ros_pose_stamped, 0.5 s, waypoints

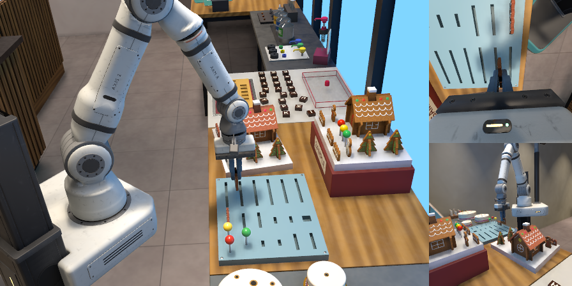R 405 -186 79, 0 -1 -100, -68 73 0, 7. Base. Camera -429 -853 874, 63 56 -54, 64 -77 -6
pose: {position: {x: 0.4049, y: -0.1856, z: 0.0795}, orientation: {x: 0.367, y: -0.930, z: 0.004, w: 0.004}}
gripper: {position: 0.0066}
base: {forward: 0.0000, left: 0.0000, turn_left: 0.000}

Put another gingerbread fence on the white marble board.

pose: {position: {x: 0.5339, y: -0.0433, z: 0.0715}, orientation: {x: 0.406, y: -0.914, z: 0.002, w: -0.001}}
gripper: {position: 0.0000}
base: {forward: -0.0001, left: 0.0000, turn_left: 0.000}
